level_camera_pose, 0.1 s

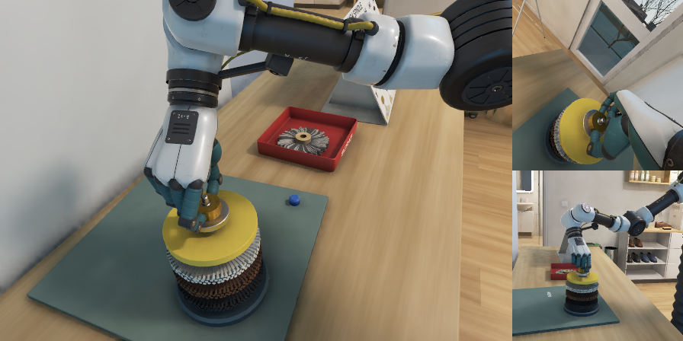R -84 301 298, 0 100 1, -23 1 -97, 19, tips 16 22 107, 17 70 107, 6 44 68, -9 40 60, -21 39 54. Base. Camera 1250, -4 62 78, 100 6 0
R479575325500600501477501403019t500500500i500500500m500500500r500500500l500500500 B500500500

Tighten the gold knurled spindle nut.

R479575325500600500440500420004t502508498i501490497m500500497r500500499l500501498
